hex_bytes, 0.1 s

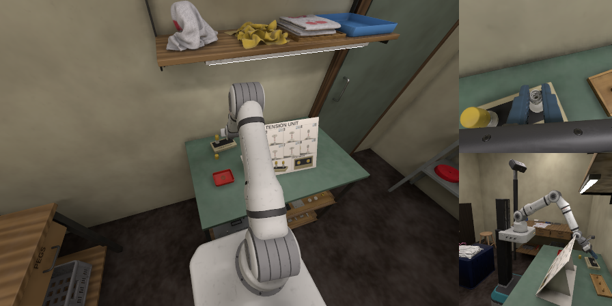R -8 715 819, -11 69 71, 99 -1 15, 15. Base. Head -18 48. Camera 809, 0 74 67, 100 0 0

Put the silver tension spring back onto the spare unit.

7EC7FF814800800800FFF800800800800800
